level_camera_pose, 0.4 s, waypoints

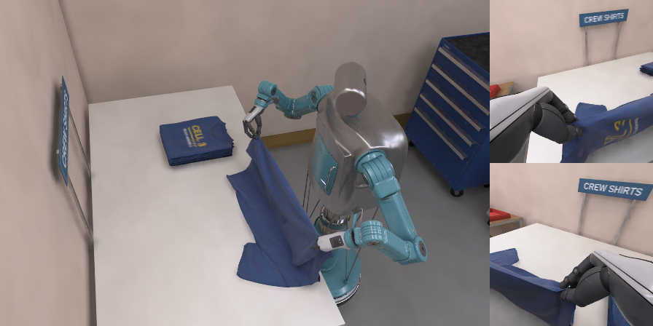R 92 1207 1412, 22 85 -48, -94 5 -35, 0, tips 13 34 125, 25 45 124, 4 50 126. L 310 1199 839, -14 84 52, 94 -5 34, 0, tips 14 -34 125, 20 -49 125, 4 -49 125. Base. Camera 2258, 3 70 72, 100 -4 0
R523802603522585452406505465000t500500500i500500500m500500500 L577800460486584552594495534000t500500500i500500500m500500500 B500500500

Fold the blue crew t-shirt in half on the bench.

R518807601523587456406508466000t504523491i495491496m501493497 L572805458490587549594492534000t504476492i500514494m501507496
